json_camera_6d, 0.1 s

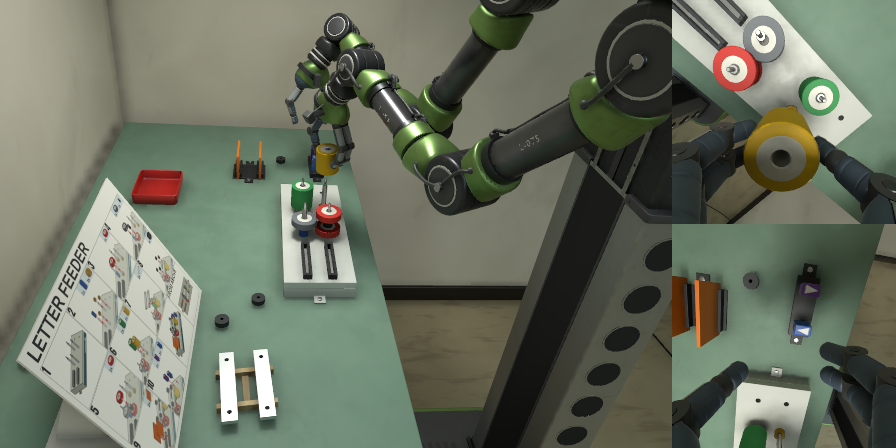R -71 -285 1492, -9 83 55, 94 -12 33, 62, tips 0 -40 145, 12 39 147, -12 39 147. L -19 -155 1270, -8 84 54, -70 -44 57, 44, tips 0 31 145, 12 -31 146, -12 -30 147. Base. Camera 773, 9 -83 -55
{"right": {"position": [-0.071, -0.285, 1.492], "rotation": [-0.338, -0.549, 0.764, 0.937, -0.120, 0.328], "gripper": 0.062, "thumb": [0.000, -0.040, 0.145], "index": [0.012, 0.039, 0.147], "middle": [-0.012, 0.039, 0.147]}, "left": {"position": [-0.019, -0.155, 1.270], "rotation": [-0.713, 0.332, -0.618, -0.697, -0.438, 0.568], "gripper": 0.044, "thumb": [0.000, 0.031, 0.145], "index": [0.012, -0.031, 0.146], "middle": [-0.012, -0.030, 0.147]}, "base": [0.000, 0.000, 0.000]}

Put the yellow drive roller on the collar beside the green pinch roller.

{"right": {"position": [-0.071, -0.285, 1.492], "rotation": [-0.338, -0.548, 0.765, 0.937, -0.119, 0.329], "gripper": 0.063, "thumb": [0.000, -0.041, 0.146], "index": [0.012, 0.040, 0.147], "middle": [-0.012, 0.040, 0.147]}, "left": {"position": [-0.021, -0.149, 1.299], "rotation": [-0.755, 0.310, -0.577, -0.650, -0.465, 0.601], "gripper": 0.030, "thumb": [0.000, 0.018, 0.142], "index": [0.012, -0.021, 0.144], "middle": [-0.012, -0.020, 0.145]}, "base": [0.000, 0.000, 0.000]}
